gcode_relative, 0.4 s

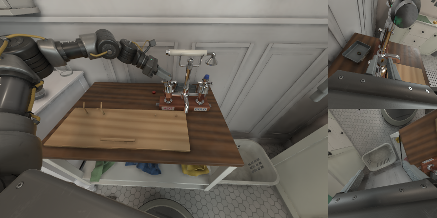R 472 -360 271, 0 0 -100, 0 100 0, 110. L 622 142 185, 22 -82 -53, -97 -26 0, 27. Base. Head 16 44. Camera 129 23 459, 69 20 -70, 28 -96 0

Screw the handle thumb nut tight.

T1 G91 G1 X0.5 Y0.6 Z-0.1
T2 G91 G1 X1.2 Y0.8 Z-1.1 A-0.2 B0.2 C-25.9 S10.0
